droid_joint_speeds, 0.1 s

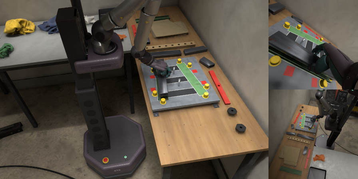R joints 17 51 -1 144 -6 -60 -1, 374 -62 934, 13 -2 -99, 98 -17 13, 44, tips 14 17 125, 24 76 125, 6 76 126, -10 42 56, -22 42 51. Torso joints 828. Base. Camera 104 -1042 1804, 7 71 -70, 99 -15 -6

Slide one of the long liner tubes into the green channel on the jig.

[0.00, 0.05, 0.00, -0.02, 0.00, -0.03, 0.00, 0.70, 0.000, 0.000, 0.000, 0.000, 0.000, 0.000, 0.000, 0.000, 0.000, 0.000, 0.000, 0.000, 0.000, 0.000, 0.000, 0.000, 0.000, 0.000, 0.00]
